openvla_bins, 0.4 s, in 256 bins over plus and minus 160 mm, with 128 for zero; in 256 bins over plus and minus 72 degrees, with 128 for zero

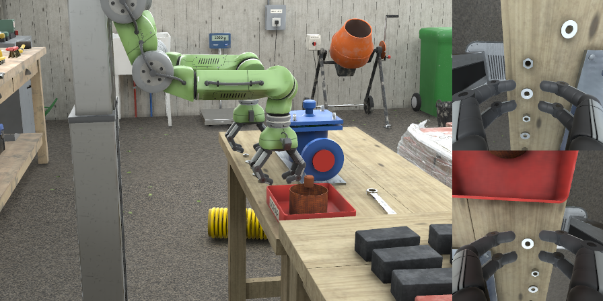R 131 82 1543, 1 96 26, -98 6 -20, 34, tips 18 -25 131, 18 25 130, -18 25 131, -18 -25 130. L 68 3 1832, 1 96 26, 99 -5 13, 34, tips 18 25 131, 18 -25 130, -18 -25 131, -18 25 131. Base. Camera 1315, -1 -96 -26

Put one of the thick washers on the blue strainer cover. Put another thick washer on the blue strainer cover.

131 139 131 127 112 123 69 128 128 128 128 128 128 128 128 128 128 128 128 128 139 131 128 128 128 69 128 128 128 128 128 128 128 128 128 128 128 128 128 128 128
